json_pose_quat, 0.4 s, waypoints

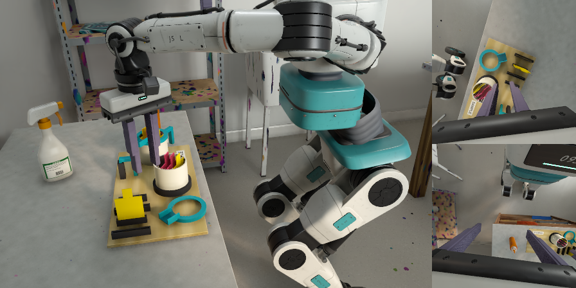R 348 -132 1048, 0 0 -100, 0 100 0, 128. L 518 332 835, 1 -2 -100, 83 56 -1, 33. Base. Camera 420 1037 1239, -6 -88 -47, -99 9 -4
{"right": {"position": [0.348, -0.132, 1.048], "rotation": [0.001, 0.000, 1.000, 0.001], "gripper": 0.128}, "left": {"position": [0.518, 0.332, 0.835], "rotation": [0.008, 0.467, 0.884, -0.009], "gripper": 0.033}, "base": [0.000, 0.000, 0.000]}

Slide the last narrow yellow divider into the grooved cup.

{"right": {"position": [0.348, -0.131, 1.048]}, "left": {"position": [0.550, 0.386, 0.830], "rotation": [-0.001, 0.661, 0.751, -0.002]}}
